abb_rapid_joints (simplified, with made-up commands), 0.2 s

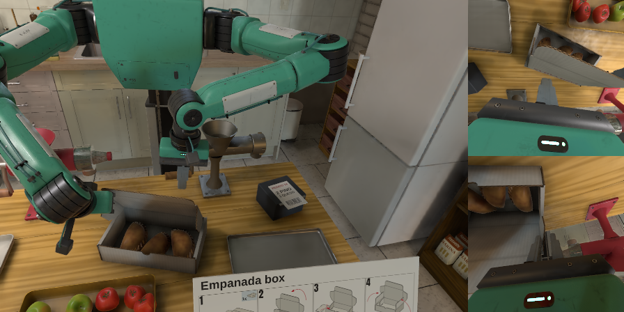R joints 87 13 -112 61 127 -99 -137, 579 -79 162, -67 -1 -75, 2 -100 -1, 18. L joints 95 36 -105 107 -88 73 72, 552 123 218, 0 -8 -100, 5 -100 8, 0. Torso joints 761. Base. Camera 1142 188 717, -82 8 -57, 6 100 7
T_ROB_R: MoveAbsJ [86.7,12.7,-111.5,61.1,127.4,-99.0,-137.3], v10, fine, tool0;
T_ROB_R: g_MoveTo 18.1;
T_ROB_L: MoveAbsJ [95.2,36.4,-104.7,106.6,-87.5,73.2,72.0], v10, fine, tool0;
T_ROB_L: g_MoveTo 0.0;
Set_torso [761.3];
Set_base [0.0,0.0,0.0];

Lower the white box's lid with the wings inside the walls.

T_ROB_R: MoveAbsJ [89.1,19.6,-111.8,73.3,124.4,-89.8,-127.6], v300, fine, tool0;
T_ROB_R: g_MoveTo 16.5;
T_ROB_L: MoveAbsJ [94.1,35.5,-104.8,103.6,-87.7,72.8,69.9], v80, fine, tool0;
T_ROB_L: g_MoveTo 4.0;
Set_base [0.0,-0.1,0.0];
